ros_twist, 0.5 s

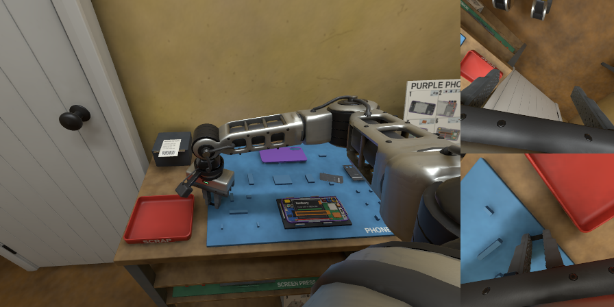R 414 -202 22, 0 0 -100, 84 54 0, 18. L 300 150 305, 0 0 -100, 0 100 0, 110. Base. Head -35 39. Camera 110 -49 476, 63 -44 -64, -57 -82 0

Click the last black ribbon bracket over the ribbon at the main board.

right_twist: {linear: {x: -0.049, y: -0.055, z: 0.061}, angular: {x: -0.01, y: -0.01, z: -0.23}}
right_gripper: {position: 0.014}
left_twist: {linear: {x: 0.000, y: 0.000, z: 0.000}, angular: {x: 0.00, y: 0.00, z: 0.00}}
left_gripper: {position: 0.110}
cmd_vel: {linear: {x: 0.000, y: 0.000}, angular: {z: 0.000}}
head: {pan: 0.00, tilt: 0.00}
